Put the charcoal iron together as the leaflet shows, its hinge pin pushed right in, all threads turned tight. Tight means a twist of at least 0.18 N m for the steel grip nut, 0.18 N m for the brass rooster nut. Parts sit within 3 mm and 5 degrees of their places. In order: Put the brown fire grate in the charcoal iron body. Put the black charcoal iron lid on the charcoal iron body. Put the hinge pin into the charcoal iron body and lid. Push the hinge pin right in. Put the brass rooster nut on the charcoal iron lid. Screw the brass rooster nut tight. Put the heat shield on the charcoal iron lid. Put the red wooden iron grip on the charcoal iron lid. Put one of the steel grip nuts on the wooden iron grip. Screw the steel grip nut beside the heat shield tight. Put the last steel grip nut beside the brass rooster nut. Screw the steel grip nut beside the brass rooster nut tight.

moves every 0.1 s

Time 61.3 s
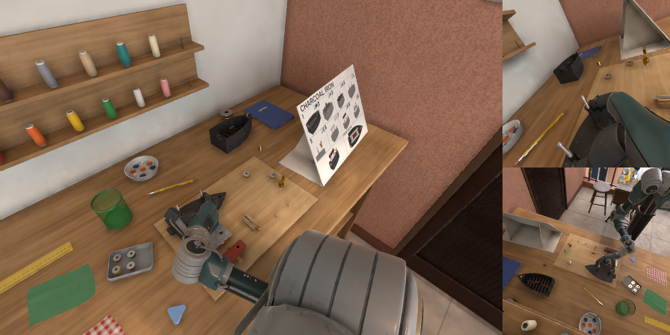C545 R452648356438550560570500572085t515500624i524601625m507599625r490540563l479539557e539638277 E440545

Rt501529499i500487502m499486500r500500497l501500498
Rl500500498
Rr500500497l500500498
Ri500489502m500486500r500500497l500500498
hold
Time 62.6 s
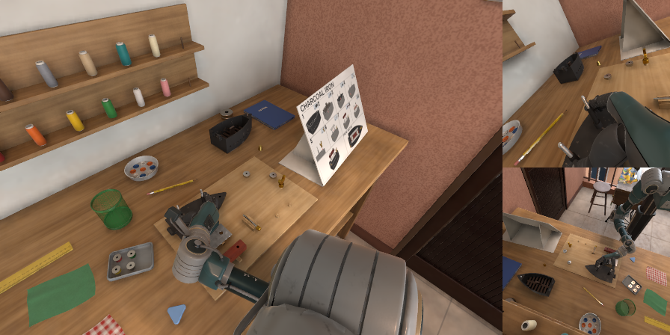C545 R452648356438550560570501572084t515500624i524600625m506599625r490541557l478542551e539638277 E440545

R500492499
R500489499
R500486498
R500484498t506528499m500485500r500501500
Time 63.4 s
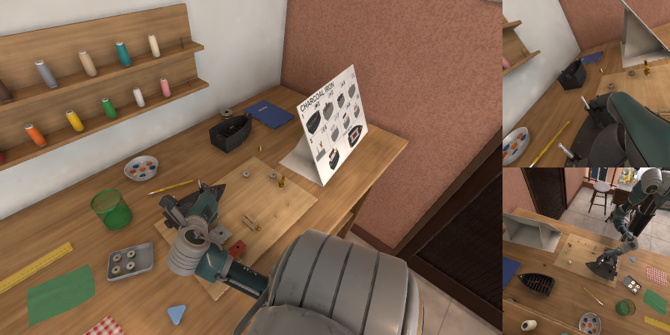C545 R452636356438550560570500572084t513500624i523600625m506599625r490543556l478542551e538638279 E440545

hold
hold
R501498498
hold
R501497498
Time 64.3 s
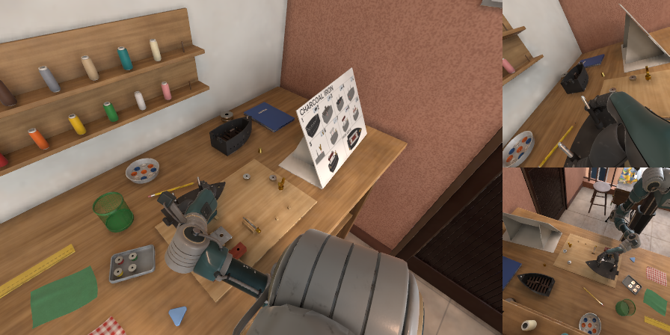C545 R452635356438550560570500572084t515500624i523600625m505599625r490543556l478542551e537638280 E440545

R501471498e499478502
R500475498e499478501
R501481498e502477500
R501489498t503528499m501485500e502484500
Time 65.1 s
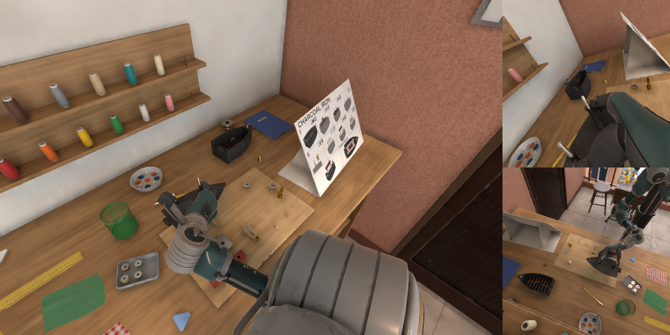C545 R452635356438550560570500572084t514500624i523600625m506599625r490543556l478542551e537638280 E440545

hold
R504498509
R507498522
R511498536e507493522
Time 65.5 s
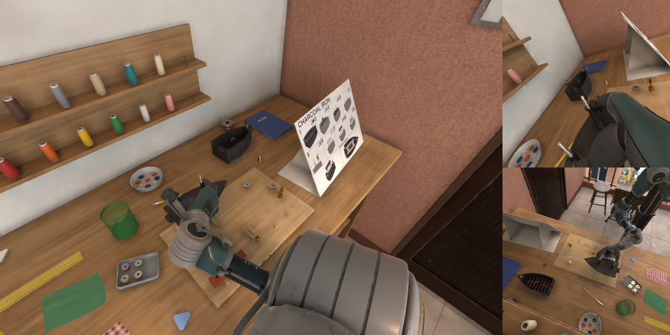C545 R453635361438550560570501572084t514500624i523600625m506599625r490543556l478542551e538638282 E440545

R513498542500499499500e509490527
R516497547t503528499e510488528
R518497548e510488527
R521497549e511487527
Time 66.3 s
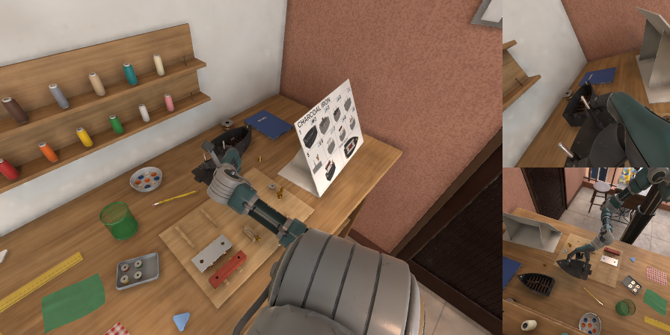C545 R468635400437550559568500573084t513501624i523600625m506599625r490543556l478542551e545628302 E440545

R529497546e510482524
R530497545e510481523
R531497544501500500500e509480522
R531498541501499500500e508481521
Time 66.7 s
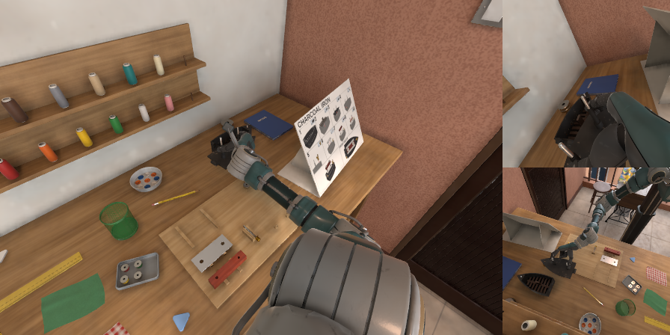C545 R479635419437550559568500573084t513501624i523600625m506599626r490543556l478542551e549621311 E440545

R530500537e506482519
R524506528500500499500
R517511518
R508513507
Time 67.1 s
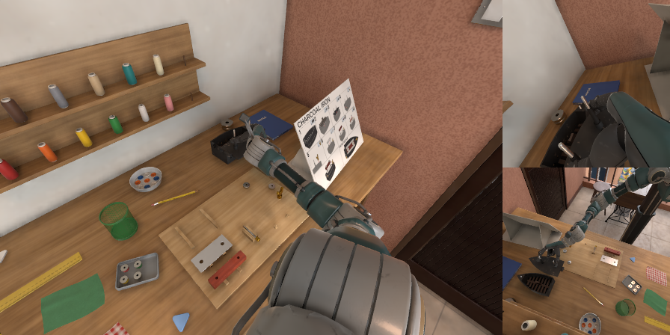C545 R488637431436550558567500574084t513501624i523600625m506599626r490543556l478542551e550616316 E440545

R503510501
R500504498
hold
hold
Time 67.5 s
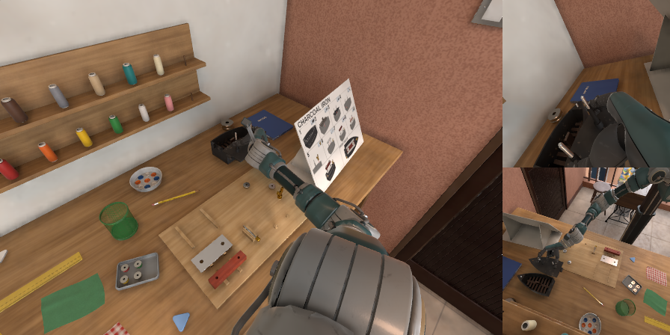C545 R489642432436550559568500574084t513501624i523600625m506599626r490543556l478542551e549617315 E440545

R501497498t506528499
hold
hold
hold
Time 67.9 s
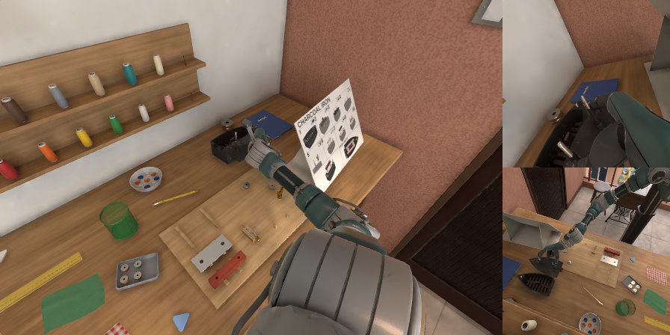C545 R489642432436550559568500574084t515500624i523600625m506599626r490543556l478542551e548617315 E440545

R501496497
hold
hold
Rt503528499i501490502m500485500
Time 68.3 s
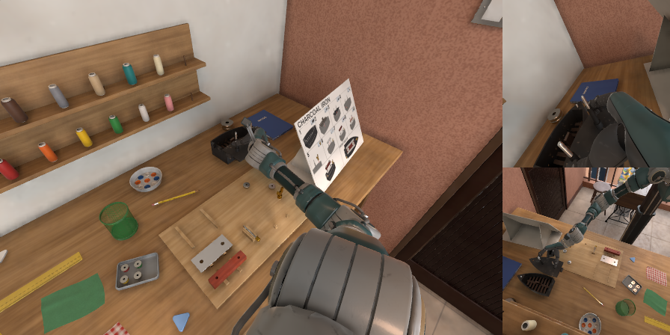C545 R489641432436550559568500574084t515500624i523600625m506599626r490543556l478542551e549617315 E440545

hold
R501497498
R499497502
R494496510500499500500
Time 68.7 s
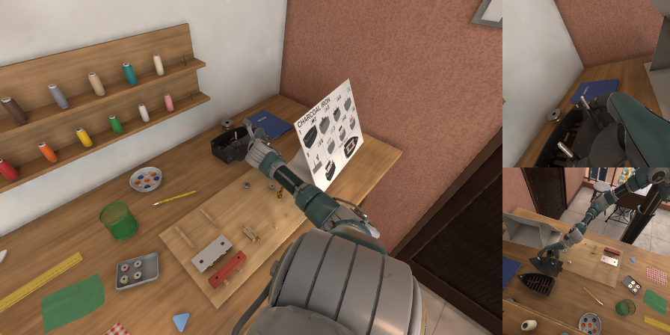C545 R489642433436550559568500574084t514501624i523600625m505599626r490543556l478542551e548617316 E440545

R486496519
R480496527501499501500e471491525
R477497531501499501500e464489527
R478495533501498501500e460486528
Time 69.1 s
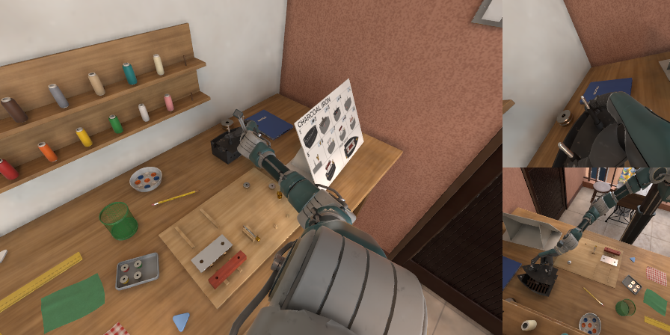C545 R481641445435549558566500575084t514501624i523600625m505599626r490543556l478542551e538614324 E440545

R480496529e460485524
R485499522501499501500e464487519
R490502512e473491513
R496503503e484496507
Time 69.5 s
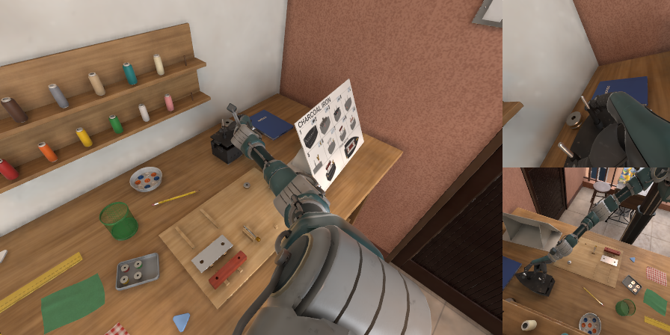C545 R475642454433548557565501576084t514501624i523600625m506599626r490543556l478542551e525610331 E440545

R499502498e491498503
R501501497e493499503
R501501497e494498503
Re495499503
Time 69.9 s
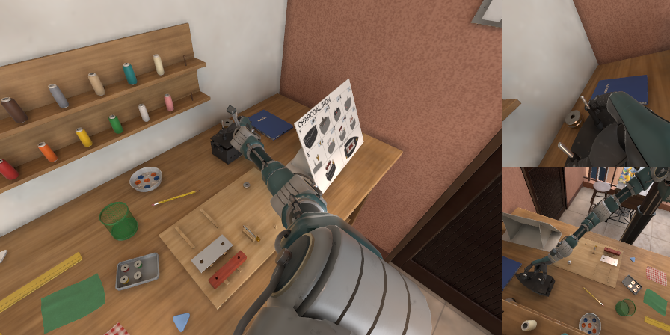C545 R475644454433548557565500576084t514501624i523600625m505599626r490543556l478542551e523610331 E440545

R500500497
R500501497
R501501497
R501502497
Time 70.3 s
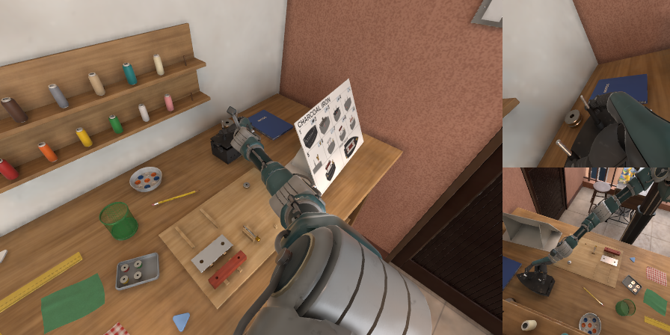C545 R475645454433548557565501576084t516501624i524601625m505599626r490543556l478542551e522610331 E440545

hold
R500499497
Rt499527499
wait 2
R500500497
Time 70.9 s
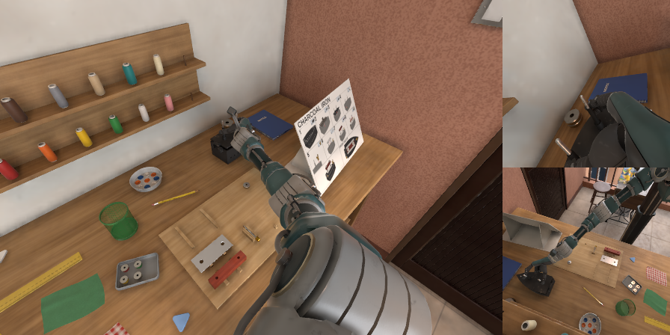C545 R475645454433548557565501576084t517501624i524601625m505599626r490543556l478542551e522610331 E440545

R500502497t498527499
R500503497
R500503496
R501503496t496527499m501484500
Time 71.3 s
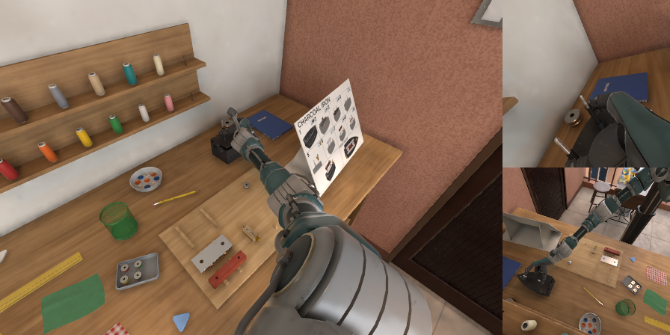C545 R475646454433547557565501576084t518502625i524602625m505599626r490543556l478542551e521610331 E440545

hold
hold
R500501496t494526498i500487502m501484499
R500499496
R500498497
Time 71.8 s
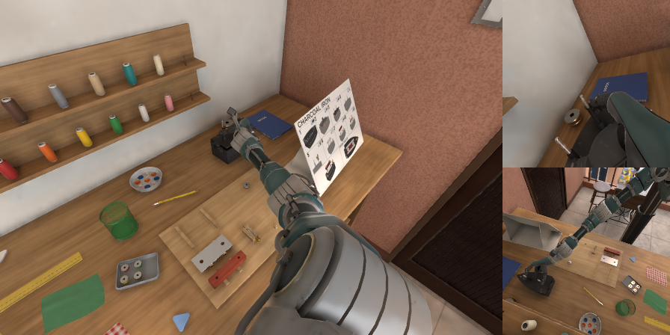C545 R474646454433548557565502576083t517502624i524601625m505599625r490543556l478542551e521610331 E440545

R500497497501501499500
hold
hold
R501499497501501498500
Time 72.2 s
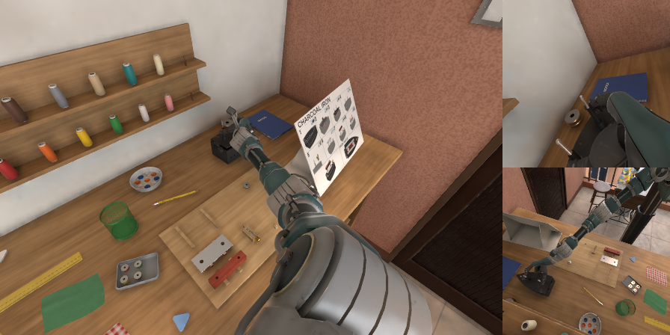C545 R474645454433547558566502575083t515502624i524601625m505599625r490543556l478542551e521610331 E440545

hold
hold
R501499496501500499500
hold
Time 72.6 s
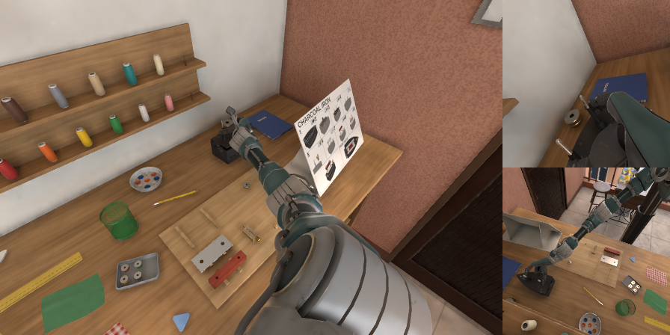C545 R474645454434548558566502575083t515502624i524601625m506600625r490543556l478542551e521610331 E440545

hold
R502498497502500500500
R502498496503500501500
R502498496504501502500t497526499m502483500
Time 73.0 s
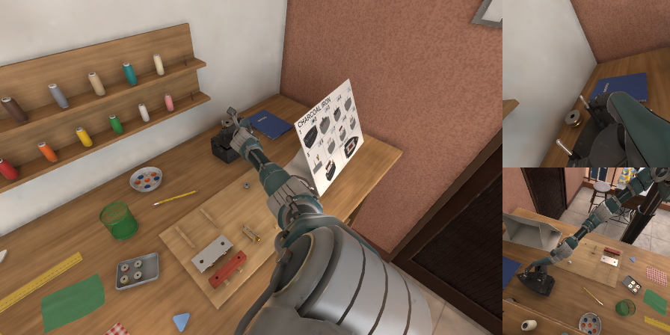C545 R475645454433546559567501575083t514502624i524601625m506600625r490543556l478542551e521611330 E440545

R502498496504501502500
R502498496504501502500
hold
R501498497503500500500
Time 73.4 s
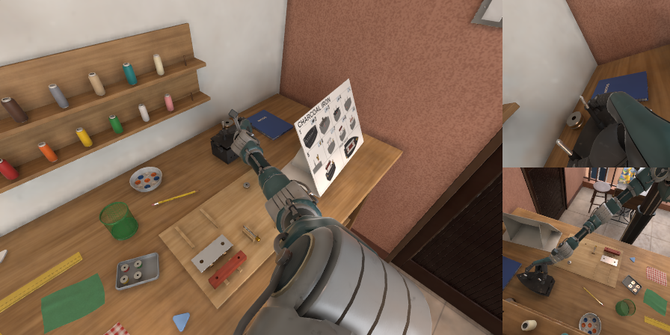C545 R475645454432542560567502574083t514502624i524601625m507599626r490543556l478542551e520613329 E440545

hold
hold
hold
R501496497501501500500
R501495497501501501500
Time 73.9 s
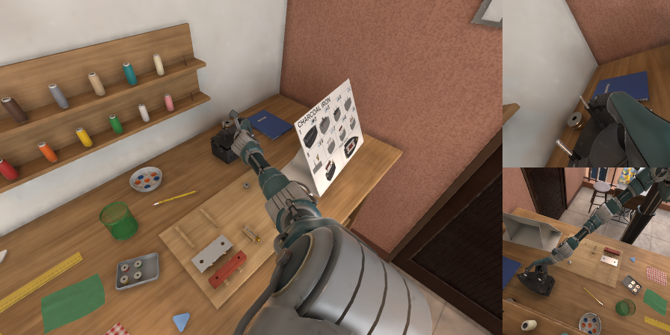C545 R475645454432541561567502574083t513502624i524601625m507599626r490543556l478542551e520613329 E440545

R501495497502501501500t499527499i499489503m501484500
R501495498503501501500
R501496498
Rt501526499
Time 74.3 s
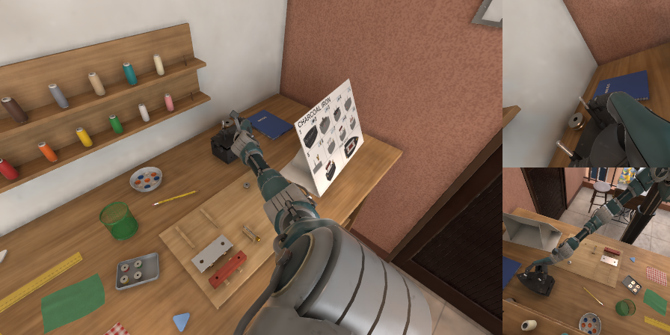C545 R475645454431539562568502574084t512502624i524602625m507599626r490543556l478542551e519614328 E440545

hold
Rt502526499m500484499
hold
R502496497
R501494497t503527499i500488502
R501493497
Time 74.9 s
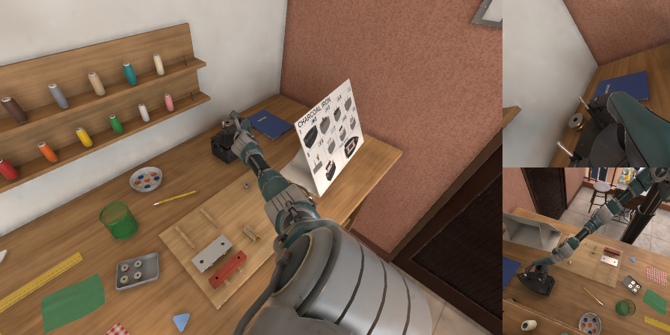C545 R475644454432539562568502574084t512501624i523601625m506599626r490543556l478542551e519614328 E440545

R501493498
R502494498t506527499
hold
hold
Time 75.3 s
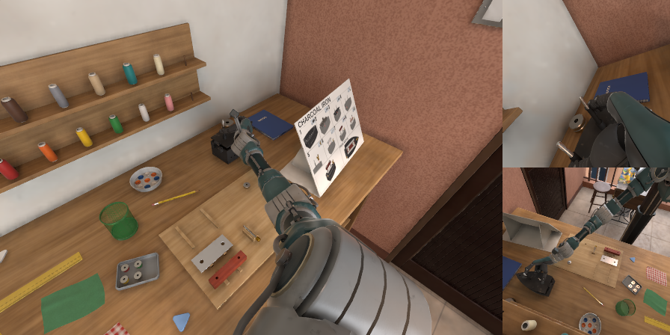C545 R475643454432538562568501574084t512501624i523601625m506599626r490543556l478542551e520614327 E440545

hold
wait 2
Rt506528499m499484500
hold
R500496497
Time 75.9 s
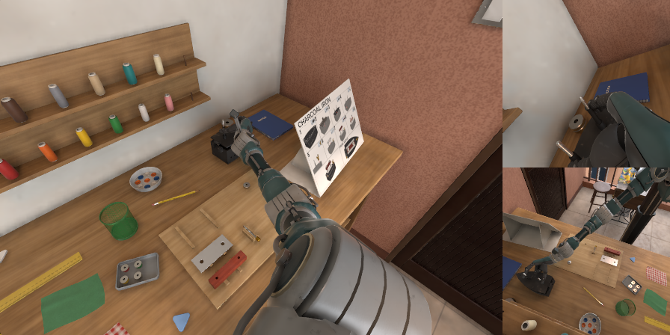C545 R475643454432538562568501573084t513501624i523601625m506599626r490543556l478542551e520614327 E440545

hold
hold
R501497497
hold
hold
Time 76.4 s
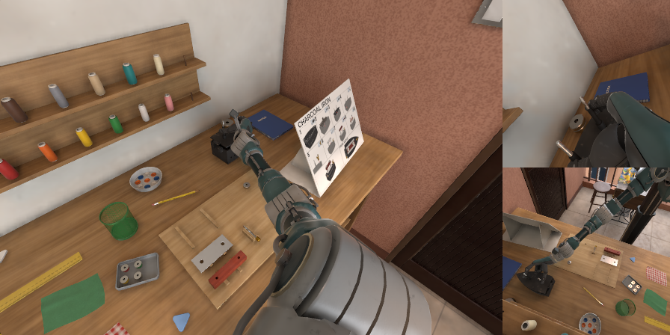C545 R475643453432538562568501574084t514501624i523601625m505599626r490543556l478542551e520614327 E440545

R501497498501499501500
R501498498502499501500
hold
R500500497502500500500
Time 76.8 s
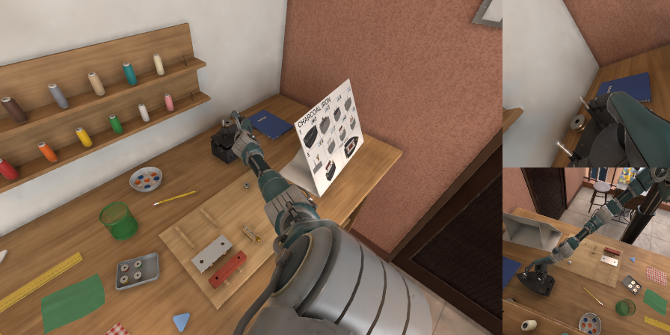C545 R475643454431537562567501574084t514501624i523601625m505599626r490543556l478542551e519615327 E440545

hold
R500501496
R500500497501500500500
R500501497501500499500
